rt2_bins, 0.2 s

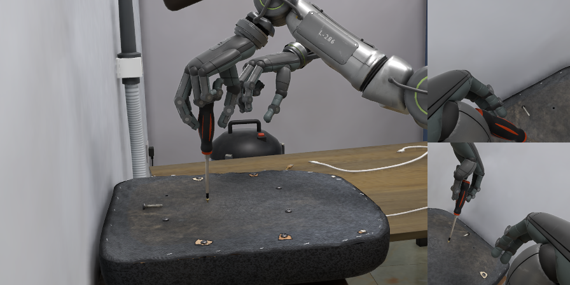R 829 -82 374, 27 41 -87, 70 54 47, 44, tips 18 24 148, 28 86 149, 8 86 149, -12 48 79, -26 47 71. L 895 181 409, 7 3 -100, -94 -34 -8, 35, tips 17 -29 147, 28 -82 149, 8 -82 149, -11 -48 72, -25 -47 65. Camera 677 1450 672, 16 -96 -23, -99 -15 -4

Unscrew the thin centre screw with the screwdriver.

0 128 128 128 128 128 128 156 128 128 128 128 128 128 128 128 128 128 128 128 128 128 128 134 126 130 132 129 61 178 128 128 129 128 129 128 128 128 128 128 128 128 128 128 128
